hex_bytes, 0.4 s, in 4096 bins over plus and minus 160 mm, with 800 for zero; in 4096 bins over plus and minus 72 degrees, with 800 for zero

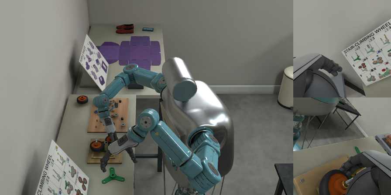R -185 1399 1583, 0 100 1, 38 0 -93, 66, tips 16 5 125, 24 86 125, 7 86 125. L -95 1015 1016, 0 100 0, 96 0 29, 96, tips 15 12 123, 21 -106 124, 4 -106 125. Base. Camera 1437, 0 58 82, 100 0 0

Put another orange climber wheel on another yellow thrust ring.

8067EC70B8008018593E17FE774803807867800800867807800800800800800800000800800800800800800800800800800800800
